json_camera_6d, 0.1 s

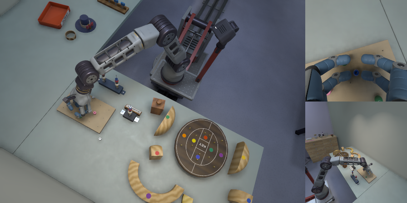R -371 46 967, -42 65 64, -73 -66 19, 19, tips 18 -18 131, 18 17 131, -18 17 130, -18 -18 131. Base. Camera 1781, 12 -40 -91
{"arm": {"position": [-0.371, 0.046, 0.967], "rotation": [-0.544, 0.383, -0.747, -0.729, -0.657, 0.193], "gripper": 0.019, "thumb": [0.018, -0.018, 0.131], "index": [0.018, 0.017, 0.131], "middle": [-0.018, 0.017, 0.130], "ring": [-0.018, -0.018, 0.131]}, "base": [0.000, 0.000, 0.000]}

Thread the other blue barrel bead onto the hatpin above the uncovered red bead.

{"arm": {"position": [-0.372, 0.050, 0.976], "rotation": [-0.544, 0.383, -0.747, -0.728, -0.658, 0.193], "gripper": 0.019, "thumb": [0.018, -0.017, 0.130], "index": [0.018, 0.017, 0.131], "middle": [-0.018, 0.017, 0.131], "ring": [-0.018, -0.017, 0.131]}, "base": [0.000, 0.000, 0.000]}
